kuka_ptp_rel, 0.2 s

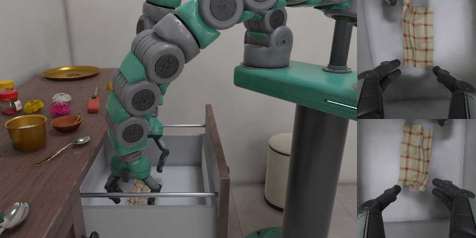R joints 7 17 -10 30 108 8 -64, 586 -173 636, 21 20 -96, 84 -53 8, 65, tips 0 -41 146, 12 40 147, -12 41 146. L joints 0 25 -12 12 26 20 -38, 685 -53 635, -14 -25 -96, -70 71 -8, 66, tips 0 42 146, 12 -41 147, -12 -41 147. Camera 982 582 1102, -53 -77 -35, -82 57 -1

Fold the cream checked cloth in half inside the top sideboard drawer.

R: PTP_REL {A1 -1.28, A2 0.53, A3 1.60, A4 -0.65, A5 -7.29, A6 -0.99, A7 6.41}
R: GRIP(65.3)
L: PTP_REL {A1 -0.50, A2 0.58, A3 -0.34, A4 -0.71, A5 -2.77, A6 0.41, A7 2.05}
L: GRIP(66.4)
